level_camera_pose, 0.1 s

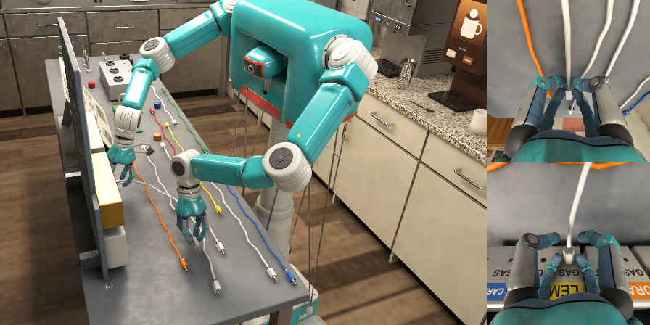R -349 814 1177, -20 98 -10, -34 -16 -93, 39, tips 0 -26 123, 26 0 123, 0 26 123, -25 0 123. L -87 838 954, 11 97 -22, 37 17 91, 14, tips 0 11 122, 12 0 122, 0 -16 124, -16 0 124. Base. Camera 881, 3 52 85, 100 -6 0
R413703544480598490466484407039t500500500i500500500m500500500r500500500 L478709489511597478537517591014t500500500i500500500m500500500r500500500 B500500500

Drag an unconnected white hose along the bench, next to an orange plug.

R414699545480598490466484407038r496500501 L483710477511597478538517591000t500486491i479500486m500526484r526500484
